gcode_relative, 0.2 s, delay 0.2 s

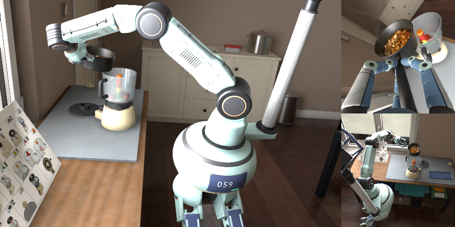R -452 -506 376, -83 34 -45, 49 4 -87, 13, tips 0 -9 143, 12 9 145, -16 10 146. Base. Camera 887 -473 694, -89 24 -39, 22 97 9

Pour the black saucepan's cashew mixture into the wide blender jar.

G91 G1 X1.9 Y3.1 Z3.8 A-4.1 B2.2 C0.0 S24.1
